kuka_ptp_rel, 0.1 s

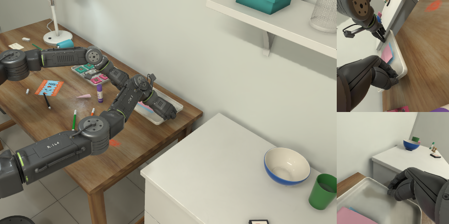R joints 87 13 -87 41 40 -82 123, 757 -233 64, 47 3 -88, 13 -99 3, 0, tips 13 36 103, 19 47 104, 5 45 105, -8 36 47, -18 35 43. L joints 92 9 -93 41 112 -49 -58, 717 13 67, 34 5 -94, -24 97 -4, 0, tips 12 -34 104, 18 -43 106, 4 -47 105, -10 -40 102, -23 -41 92. Torso joints 520. Camera -10 -873 919, 58 50 -64, 68 -73 6

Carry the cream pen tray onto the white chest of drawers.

R: PTP_REL {A1 2.43, A2 2.60, A3 -4.26, A4 3.57, A5 3.94, A6 0.00, A7 1.38}
R: GRIP(0.2)
L: PTP_REL {A1 1.11, A2 0.01, A3 -0.60, A4 2.21, A5 -0.95, A6 0.35, A7 3.15}
L: GRIP(0.6)
L: SET_thumb({thumb_x 1.2, thumb_y 0.3, thumb_z 0.1})
